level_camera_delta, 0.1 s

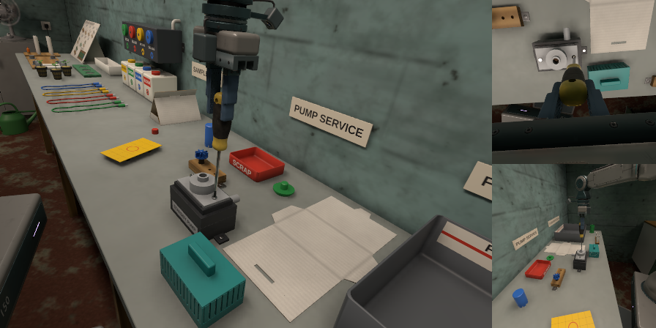R -30 138 456, -1 100 0, 63 0 -78, 31. Base. Camera 400, 5 46 89, 100 -10 0

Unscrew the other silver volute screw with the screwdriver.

R500500500500558500491 B500500500
